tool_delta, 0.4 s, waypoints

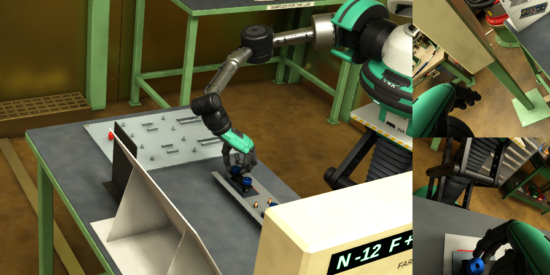R 192 976 1581, 1 100 -1, 100 -1 -1, 22, tips 16 27 125, 23 64 125, 6 64 125, -10 40 66, -21 39 60. L 699 789 1141, 0 100 0, 78 0 62, 96, tips 15 12 123, 21 -106 124, 4 -106 125, -13 -107 122, -28 -104 102. Base. Camera 1018, 5 49 87, 99 -11 0

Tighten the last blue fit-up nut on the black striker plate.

R501500501502501550481t501514496i499494499m500494498r500500495l500500497 L500500500500500500500 B500500500
